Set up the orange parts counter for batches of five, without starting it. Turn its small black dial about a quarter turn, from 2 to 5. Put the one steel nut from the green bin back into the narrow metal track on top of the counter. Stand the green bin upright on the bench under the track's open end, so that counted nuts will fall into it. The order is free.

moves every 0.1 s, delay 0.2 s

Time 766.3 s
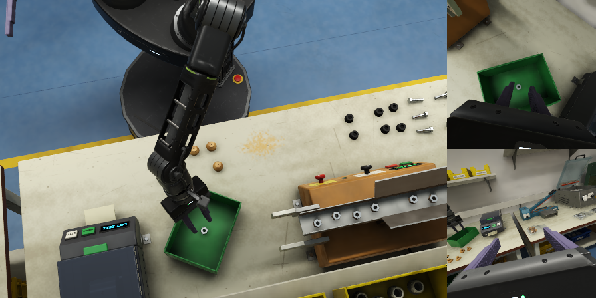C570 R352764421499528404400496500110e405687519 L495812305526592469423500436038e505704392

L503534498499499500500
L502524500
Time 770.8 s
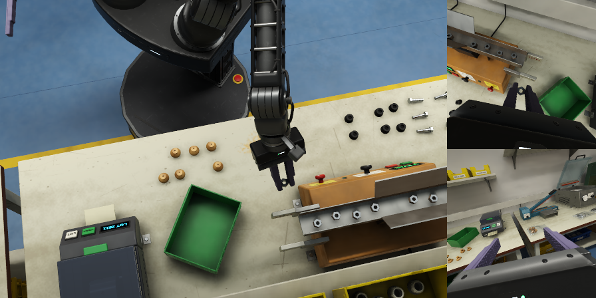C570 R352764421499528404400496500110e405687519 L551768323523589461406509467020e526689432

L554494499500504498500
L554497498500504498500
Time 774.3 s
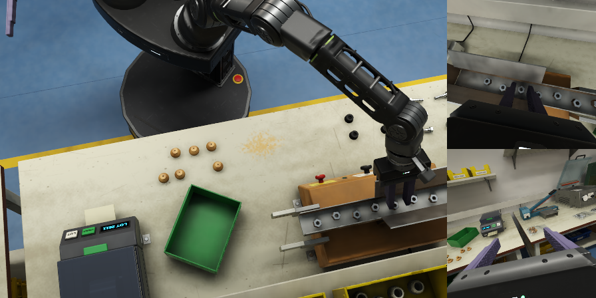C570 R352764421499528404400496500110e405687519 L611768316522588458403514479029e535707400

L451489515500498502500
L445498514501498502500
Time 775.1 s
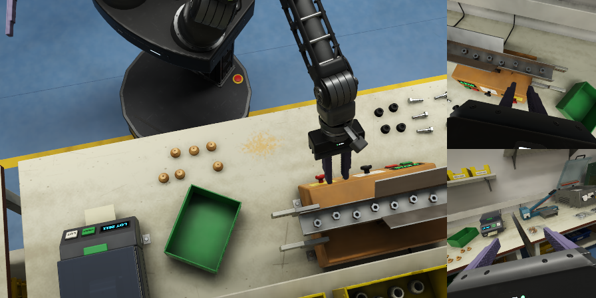C570 R352764421499528404400496500110e405687519 L566766328518590459403508475029e528689433

L449525500501510503500
L452530496501513503500
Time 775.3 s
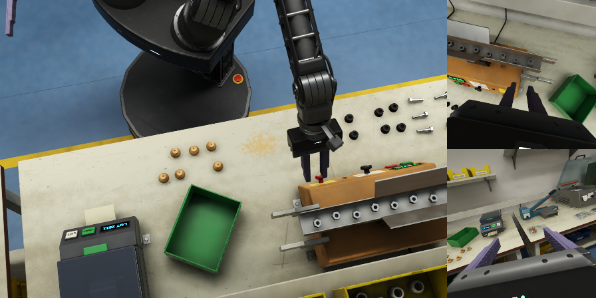C570 R352764421499528404400496500110e405687519 L558770328515590459402506479030e528689436

L456535493501515502500
L460538490500517502500
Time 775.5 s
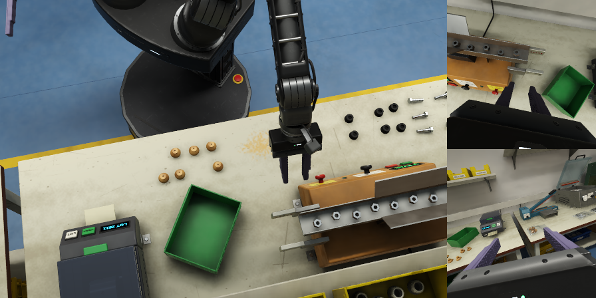C570 R352764421499528404400496500110e405687519 L545778327508591458400505492038e528689436

L463540489500519503500
L466541488500519502500
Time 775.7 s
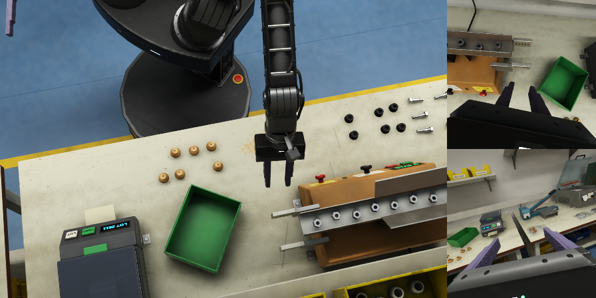C570 R352764421499528404400496500110e405687519 L536787325501591458400503505038e527689431

L468540489500519502500
L472534491500516502500
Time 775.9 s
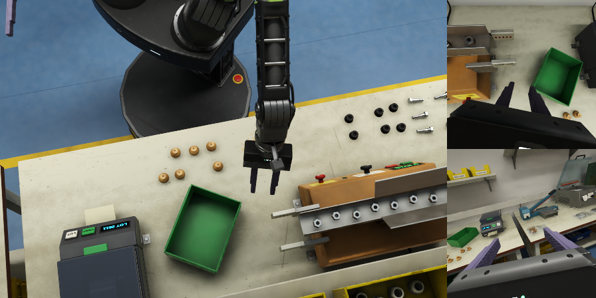C570 R352764421499528404400496500110e405687519 L528796323493591459402502520038e526690425

L479525493499512501500
R500499501 L489513496499507501500
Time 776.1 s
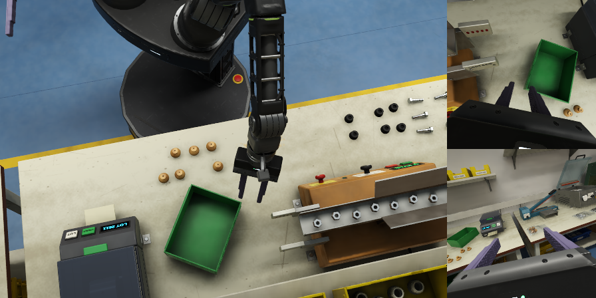C570 R352764421499528404400496500110e405687519 L522804321488591460405501530038e523692418

hold
L501499501
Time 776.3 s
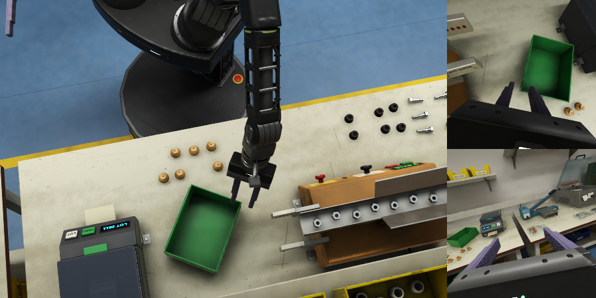C570 R352764421499528404400496500110e405687519 L521806320486591460406500534038e522693414

hold
L499502499
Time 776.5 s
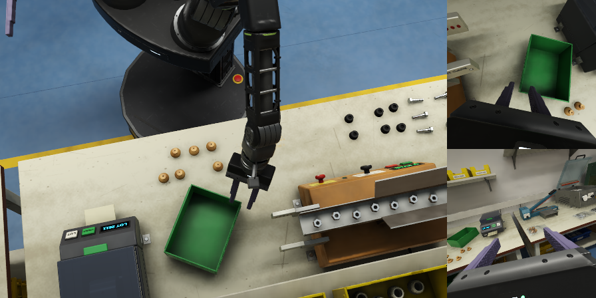C570 R352764421499528404400496500110e405687519 L521806320486591460406500534038e523693414

L496517492
L494531485
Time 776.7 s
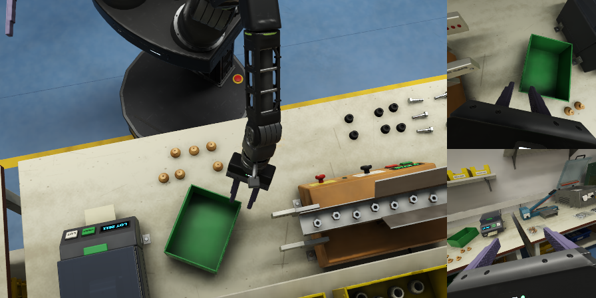C570 R352764421499528404400496500110e405687519 L520807320485591460406500534038e522693414

L495534485
L497528491
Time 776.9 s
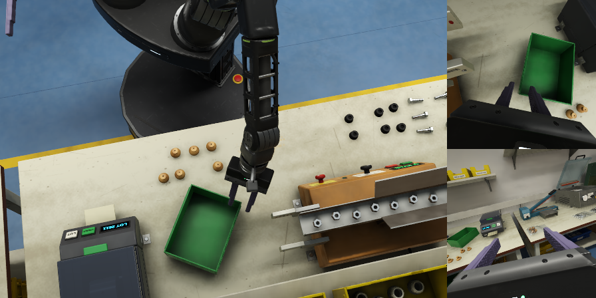C570 R352764421499528404400496500110e405687519 L519813317485591460406500534038e521696407

L498515496
L499504500
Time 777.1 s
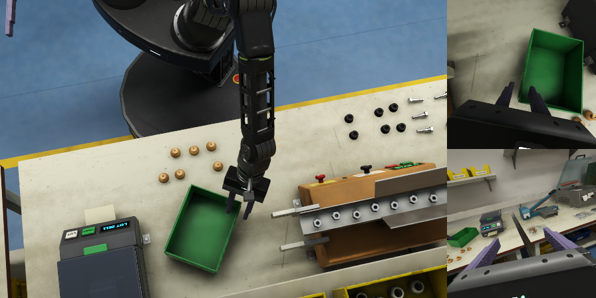C570 R352764421499528404400496500110e405687519 L518821314485591461406500534038e520699402

hold
L500499501500499500462
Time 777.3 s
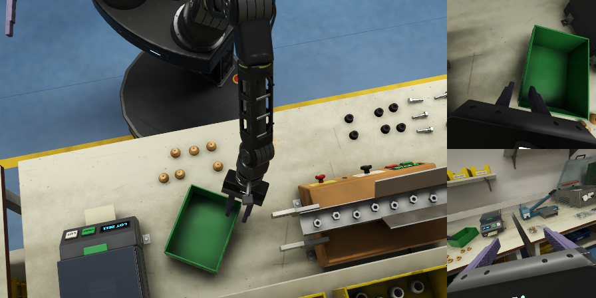C570 R352764421499528404400496500110e405687519 L518821314486591460406500534038e520700401

hold
L500499501500500500500
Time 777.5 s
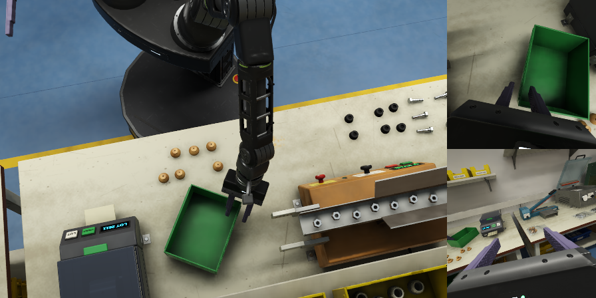C570 R352764421499528404400496500110e405687519 L518821314486591460406500534038e520700401

hold
hold
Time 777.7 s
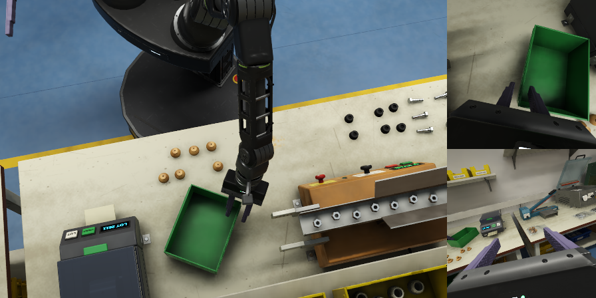C570 R352764421499528404400496500110e405687519 L518821314486591460406500534022e520700401

hold
hold
